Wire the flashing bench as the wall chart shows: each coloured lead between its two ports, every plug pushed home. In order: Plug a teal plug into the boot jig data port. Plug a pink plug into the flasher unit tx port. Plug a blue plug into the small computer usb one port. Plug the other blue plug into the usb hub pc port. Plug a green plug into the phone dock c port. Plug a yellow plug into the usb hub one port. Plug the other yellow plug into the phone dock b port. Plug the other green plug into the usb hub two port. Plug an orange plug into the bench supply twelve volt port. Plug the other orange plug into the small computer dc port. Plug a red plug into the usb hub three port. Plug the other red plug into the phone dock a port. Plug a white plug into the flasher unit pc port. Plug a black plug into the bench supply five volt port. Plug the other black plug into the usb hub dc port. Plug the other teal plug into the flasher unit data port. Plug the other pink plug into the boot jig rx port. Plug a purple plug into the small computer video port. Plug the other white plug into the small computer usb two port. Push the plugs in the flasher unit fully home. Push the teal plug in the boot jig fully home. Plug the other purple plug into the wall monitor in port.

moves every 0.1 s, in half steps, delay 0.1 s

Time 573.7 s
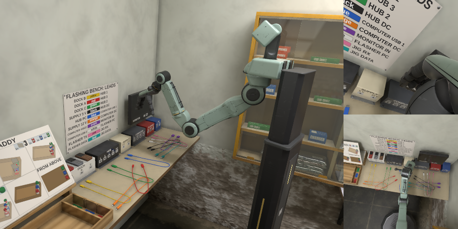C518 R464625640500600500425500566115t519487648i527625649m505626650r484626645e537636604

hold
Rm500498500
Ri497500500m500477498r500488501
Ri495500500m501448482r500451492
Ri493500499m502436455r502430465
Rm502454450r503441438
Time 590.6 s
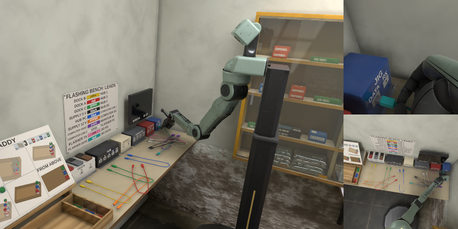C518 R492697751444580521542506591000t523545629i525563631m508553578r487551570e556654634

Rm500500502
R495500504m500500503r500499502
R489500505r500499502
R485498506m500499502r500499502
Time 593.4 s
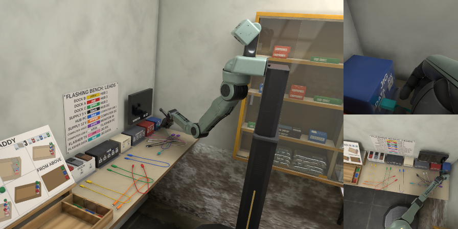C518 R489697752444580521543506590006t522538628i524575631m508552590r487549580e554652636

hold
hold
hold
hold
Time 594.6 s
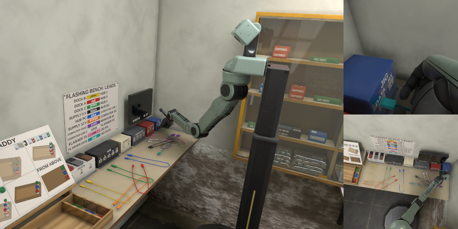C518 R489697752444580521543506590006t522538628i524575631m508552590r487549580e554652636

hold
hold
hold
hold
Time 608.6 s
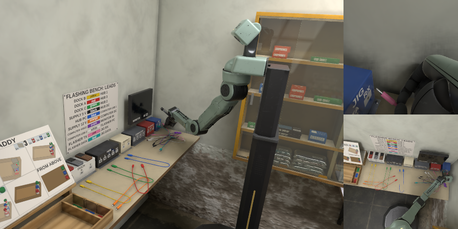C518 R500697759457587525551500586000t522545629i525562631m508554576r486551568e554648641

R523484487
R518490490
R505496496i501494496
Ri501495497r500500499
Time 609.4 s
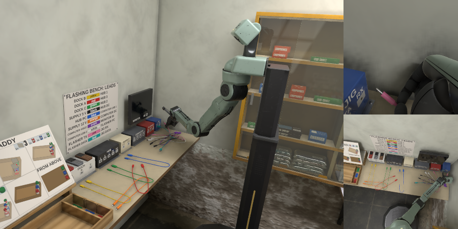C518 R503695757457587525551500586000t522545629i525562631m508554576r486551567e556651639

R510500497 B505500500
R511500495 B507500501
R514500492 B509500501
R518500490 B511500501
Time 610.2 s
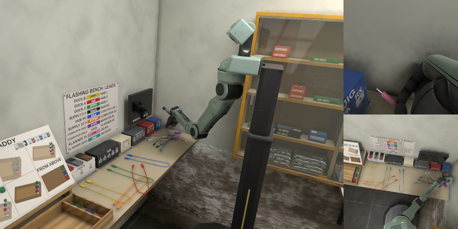C518 R504695757457587525551500586000t522545629i525562631m508554576r486551569e553655638

R530500489 B516500501
R530500489 B516500501
R528502488 B515500501
R528500488 B515500500
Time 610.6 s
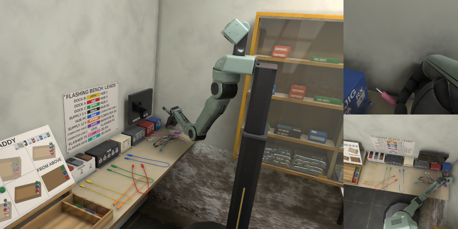C518 R503695757457587525551500586000t522545629i525562631m508554576r486551569e550658637

R530500489 B515500500
R527500492 B513500500
R522500491 B512500500
R521500492 B510500500
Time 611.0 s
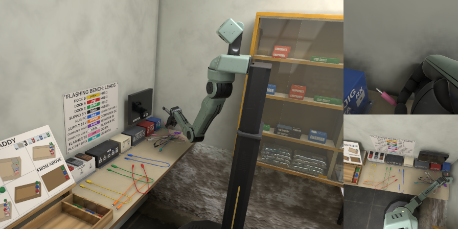C518 R503695757457587525551500586000t522545629i525562631m508554576r486551569e548660636

R517498493 B509500499
R511498495 B507500499
R510500497 B505500499
R506502498
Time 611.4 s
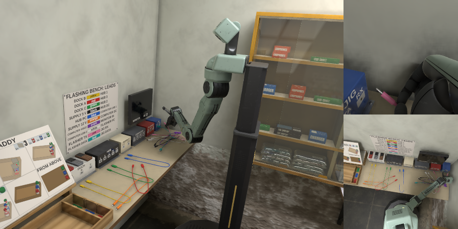C518 R503695757457587525551500586000t522545629i525562631m508554576r486551569e546661636

hold
hold
hold
R500500500
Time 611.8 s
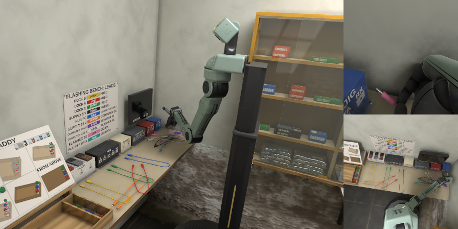C518 R504695757457587525551500586000t522545629i525562631m508554576r486551569e546662636

hold
R498498499
hold
R500500500
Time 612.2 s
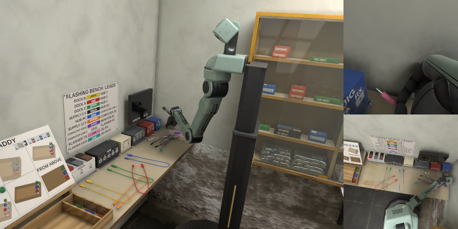C518 R504695757457587525551500586000t522545629i525562631m508554576r486551569e546662636

hold
R500500500
hold
R498500501493498492500
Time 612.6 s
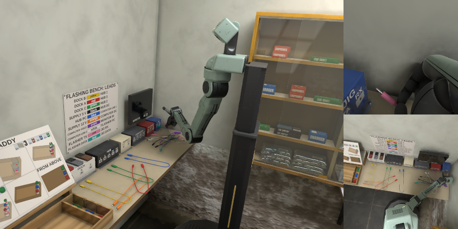C518 R504695757457587525551500586000t522545629i525562631m508554576r486551569e546662636

R495500504485494479500
R492500507479490473500
R492500507476490470500
R493498506478490469500t501506497i501494496r500500499
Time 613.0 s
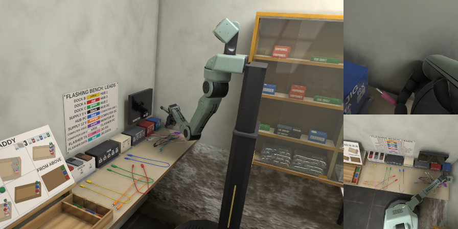C518 R503695758468594515547502588000t522545629i525562631m508554576r486551569e542658642

R491498505478490469500t501507496i502493495
R492500507478490469500t501508496i502492495
R492500507480490468500t501509496
R490500507486492475500t501510495i501491494
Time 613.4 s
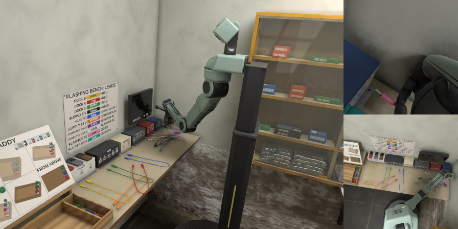C518 R502696758491600498542506591000t522545629i526561631m508554576r486551568e535648652

R486498508
R490498507t501508496
Rt501509495
R497500503498502499500t501508496i497493495
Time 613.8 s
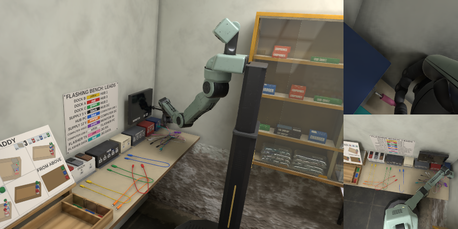C518 R501696759502600493538506592000t523546629i530560631m508554576r486551568e530643657

Rt501509496i497492495
Rt501509495i498491494
hold
Rt503510495
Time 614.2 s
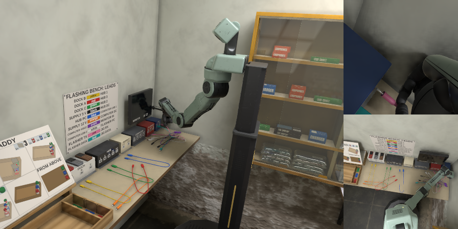C518 R501696759501600493538506592000t521546629i526561631m508554576r486551568e530643657

hold
hold
hold
hold
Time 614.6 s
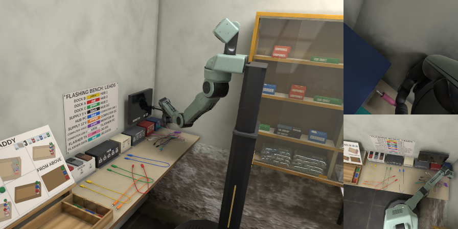C518 R501696759501600493538506592000t521546629i527560631m508554576r486551568e530643656

hold
hold
hold
hold
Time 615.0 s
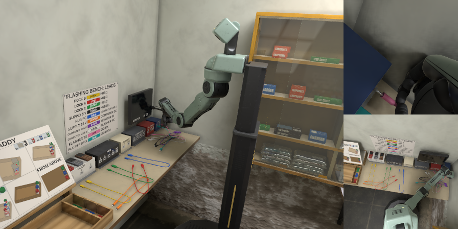C518 R501696759501600493538506592000t521546629i527560631m508554576r486551568e530643656

hold
hold
hold
hold
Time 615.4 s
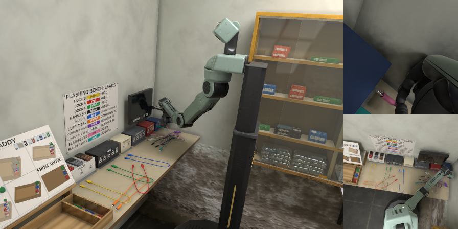C518 R501696759501600493538506592000t521546629i527560631m508554576r486551568e530643656

hold
hold
hold
hold
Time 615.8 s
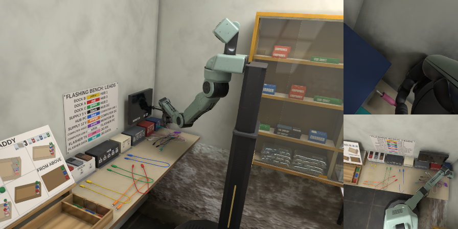C518 R501696759501600493538506592000t521546629i527560631m508554576r486551568e530643656

hold
hold
hold
hold
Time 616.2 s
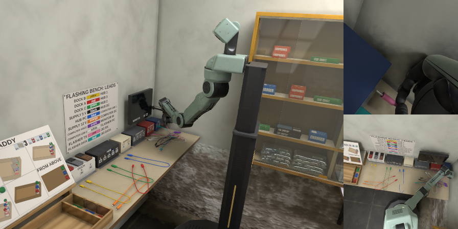C518 R501696759501600493538506592000t521546629i527560631m508554576r486551568e530643656

hold
hold
hold
hold
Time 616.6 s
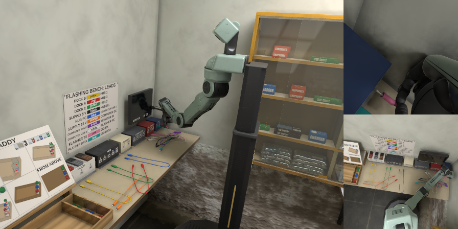C518 R501696759501600493538506592000t521546629i527560631m508554576r486551568e530643656

hold
hold
hold
hold
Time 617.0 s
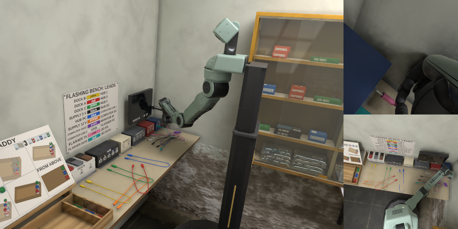C518 R501696759501600493538506592000t521546629i527560631m508554576r486551568e530643656

hold
hold
hold
hold
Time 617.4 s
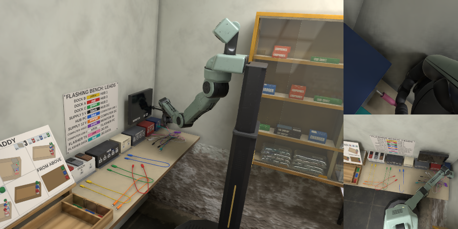C518 R501696759501600493538506592000t521546629i527560631m508554576r486551568e530643656

hold
hold
hold
hold
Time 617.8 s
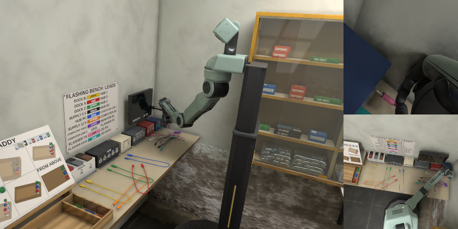C518 R501696759501600493538506592000t521546629i527560631m508554576r486551568e530643656

hold
hold
hold
hold
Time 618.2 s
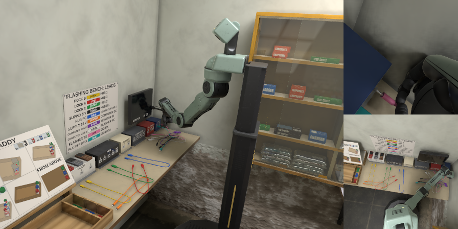C518 R501696759501600493538506592000t521546629i527560631m508554576r486551568e530643656

hold
hold
hold
hold
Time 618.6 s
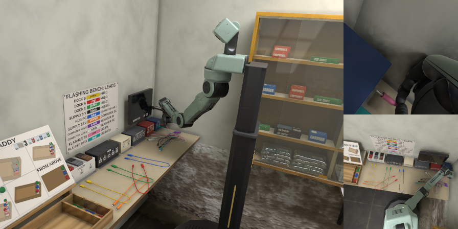C518 R501696759501600493538506592000t521546629i527560631m508554576r486551568e530643656

hold
hold
hold
hold
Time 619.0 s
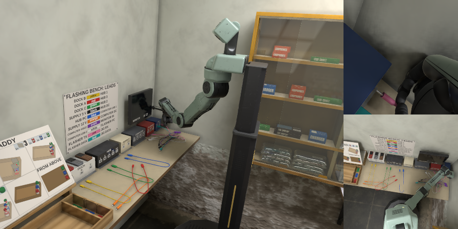C518 R501696759501600493538506592000t521546629i527560631m508554576r486551568e530643656

hold
hold
hold
R505494490502504508500
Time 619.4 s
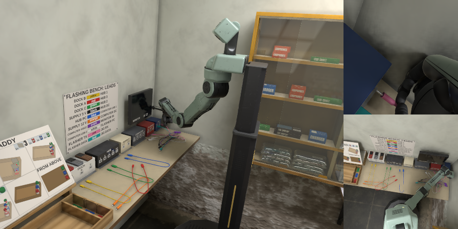C518 R501696759501600493538506592000t521546629i527560631m508554576r486551568e530643656

R516488476510504518500
R525490465513502523500
R531496457514502527500
R532504453515502531500
